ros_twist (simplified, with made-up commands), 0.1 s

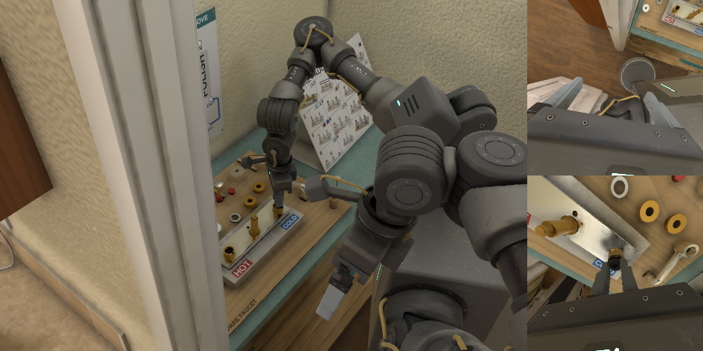R 392 -301 106, 0 1 -100, 39 -92 0, 19. L 196 244 553, 21 2 -98, -36 -93 -10, 110. Base. Camera 217 658 1129, 16 -70 -69, -98 -21 0

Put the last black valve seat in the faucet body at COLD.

right_twist: {linear: {x: 0.002, y: -0.003, z: -0.021}, angular: {x: 0.00, y: 0.00, z: 0.00}}
right_gripper: {position: 0.011}
left_twist: {linear: {x: 0.000, y: 0.000, z: 0.000}, angular: {x: 0.00, y: 0.00, z: 0.00}}
left_gripper: {position: 0.110}
cmd_vel: {linear: {x: 0.000, y: 0.000}, angular: {z: 0.00}}
